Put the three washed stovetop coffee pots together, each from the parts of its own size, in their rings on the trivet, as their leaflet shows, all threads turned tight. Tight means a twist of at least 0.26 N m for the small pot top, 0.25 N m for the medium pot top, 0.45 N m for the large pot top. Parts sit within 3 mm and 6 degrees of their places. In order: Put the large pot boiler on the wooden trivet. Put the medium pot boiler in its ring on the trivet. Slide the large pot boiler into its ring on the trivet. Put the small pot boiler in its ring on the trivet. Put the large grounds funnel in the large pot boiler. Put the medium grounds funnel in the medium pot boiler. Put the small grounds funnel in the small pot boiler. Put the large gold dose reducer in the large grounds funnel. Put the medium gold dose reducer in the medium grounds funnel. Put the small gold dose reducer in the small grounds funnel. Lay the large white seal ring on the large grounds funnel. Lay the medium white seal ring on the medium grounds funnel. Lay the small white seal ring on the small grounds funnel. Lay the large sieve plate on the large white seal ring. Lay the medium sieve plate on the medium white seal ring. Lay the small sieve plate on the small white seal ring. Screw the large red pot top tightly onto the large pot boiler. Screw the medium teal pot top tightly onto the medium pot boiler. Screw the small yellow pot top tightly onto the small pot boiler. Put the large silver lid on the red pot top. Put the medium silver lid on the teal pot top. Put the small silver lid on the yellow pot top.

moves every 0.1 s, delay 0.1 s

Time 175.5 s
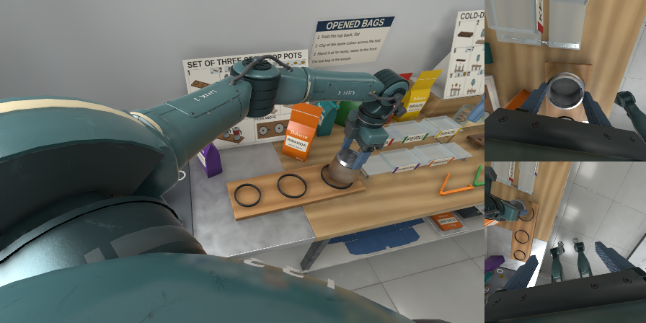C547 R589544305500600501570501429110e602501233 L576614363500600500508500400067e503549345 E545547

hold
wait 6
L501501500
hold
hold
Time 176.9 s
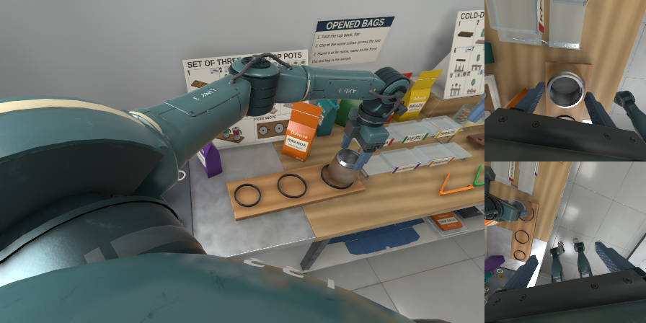C547 R589544305500600501570501429110e602501233 L575610363500600500508500400077e503547345 E545547

L483460498
L471460499
L462465498499500500494
L455471498
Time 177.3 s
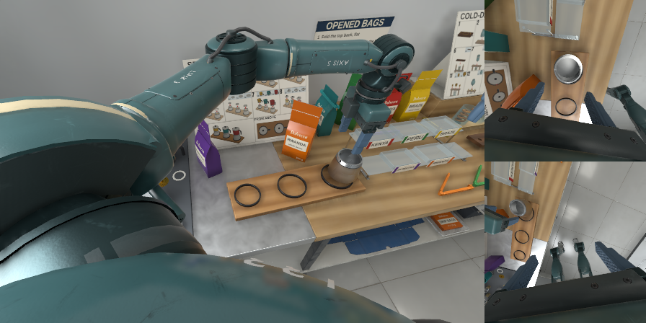C547 R589544305500600501570501429110e602501233 L566595362500600501508500400077e494541350 E545547

L451476499
L449481500
L448485501
L447488502
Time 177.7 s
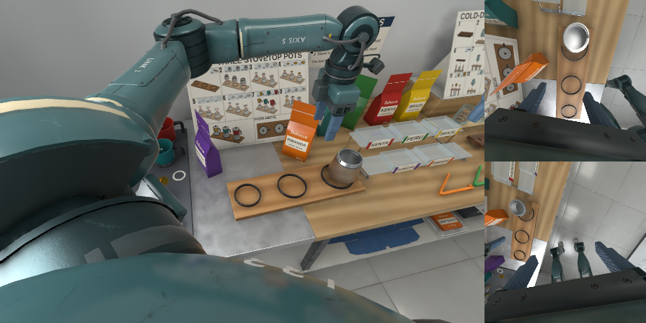C547 R589544305500600501570501429110e602501233 L546586362501600500508500400071e473536356 E545547

L446490502
L446492503
L445493504
L445495506
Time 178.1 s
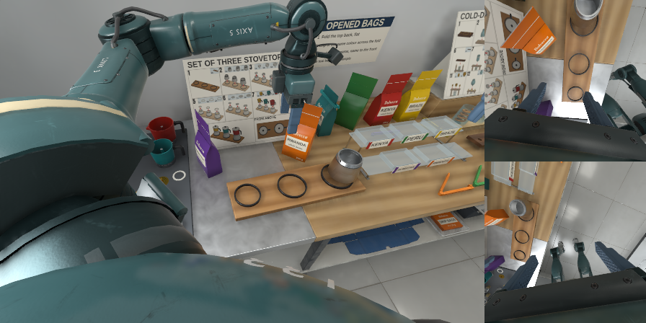C547 R589544305500600501570501429110e602501233 L523581363501600500508500400071e451536356 E545547

L446496506
L446498507500500501500
L446499508
L446500509
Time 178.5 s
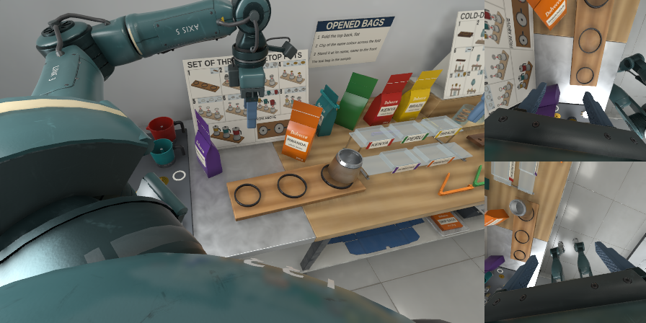C547 R589544305500600501570501429110e602501233 L497579366501600500508500400071e425537348 E545547

L446500510
L447501511
L447503512
L447504513
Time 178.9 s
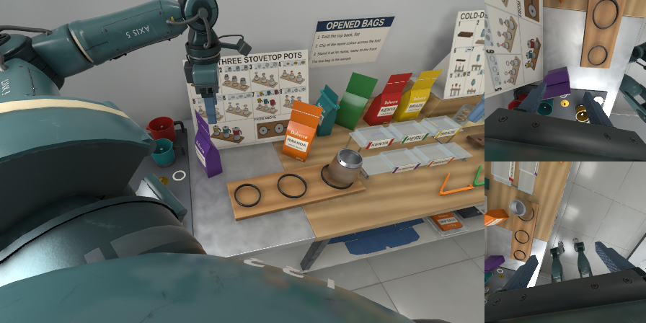C547 R589544305500600501570501429110e602501233 L477580370501600500508500400071e412538339 E545547

L448505514e474504473
L448506515e479505475
Re500501500 L448507515e482505477
L448508516e486502479
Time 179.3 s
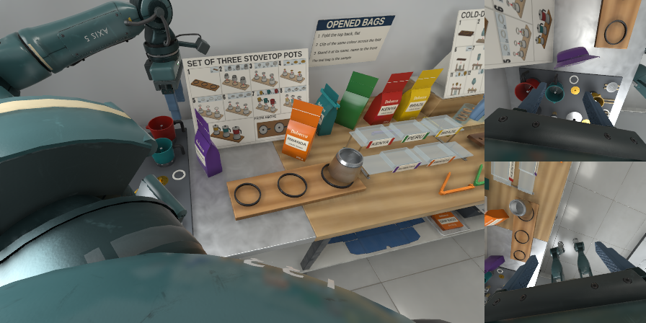C547 R589543305500600501570501429110e602501233 L454581376501600499508499400071e401539327 E545547

L449509517501500501500e488502481
L450510518
L450511519
L451514519
